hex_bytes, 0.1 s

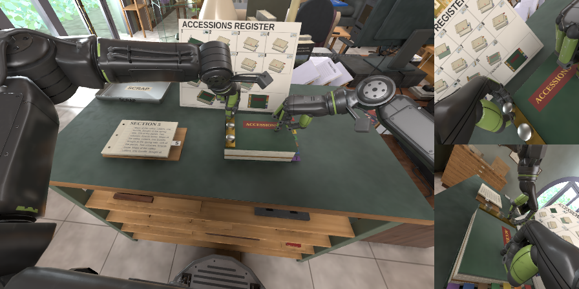R 185 361 380, -34 93 11, -89 -35 30, 0, tips 21 44 80, 17 49 125, 6 44 75, -10 40 66, -20 34 61. L 42 348 437, 0 100 -1, -31 -1 -95, 15, tips 15 -33 124, 24 -63 125, 5 -64 126, -10 -41 56, -22 -41 51. Base. Head 7 49. Camera 430, 0 75 66, 100 0 0

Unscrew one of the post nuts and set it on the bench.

800800800800800800FFF8008008008008008008008008008008008008008008008008008007F97EE554FE38008008008008008008008008007F47EA7F9800800800800800800800800
